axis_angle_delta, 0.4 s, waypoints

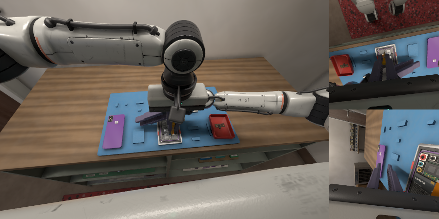R 408 52 55, 5 90 -44, -2 -44 -90, 20. L 328 -62 131, 0 0 -100, 9 100 0, 10. Base. Head -8 54. Camera 142 -9 493, 58 -8 -81, -13 -99 0

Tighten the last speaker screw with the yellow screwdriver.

right position: 0.0 0.0 0.0
left position: 0.0 0.1 -0.1; rotation: 0.00 0.00 -1.00 55.1; gripper: 0.0
base: 0.0 0.0 0.0
head: -0.1 0.0
